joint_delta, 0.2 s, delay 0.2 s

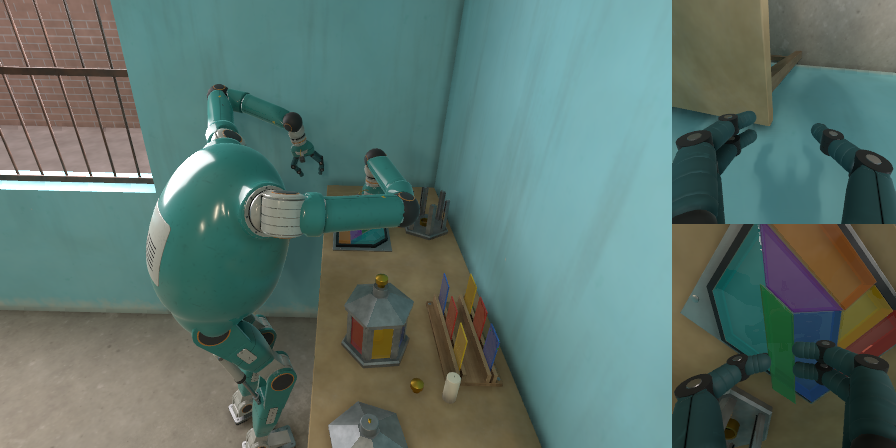R joints 97 33 -65 90 80 -94 -30, 493 0 868, 2 1 -100, -27 96 0, 20, tips 0 -22 130, 12 16 131, -12 16 131. L joints 86 105 -66 136 -101 71 -151, 419 346 932, 34 9 -94, -83 51 -25, 60, tips 0 39 145, 12 -38 147, -12 -38 147. Torso joints 427. Base. Camera -240 -1026 1627, 42 74 -53, 87 -49 2

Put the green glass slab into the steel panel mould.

R492498495498492508499485t500509495i500493497m500493497 L500500500500500500500499t500500500i500500500m500500500 B500500500
